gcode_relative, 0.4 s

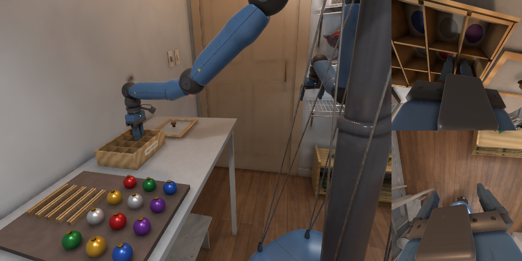R 412 -432 81, 29 -19 -94, -54 -84 0, 94. L 565 549 55, 0 1 -100, 68 -73 -1, 22. Base. Camera -489 751 477, 84 -40 -37, -46 -88 -9

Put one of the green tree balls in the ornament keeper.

T2 G91 G1 X-13.0 Y8.1 Z52.6 A0.0 B0.0 C1.5 S25.8
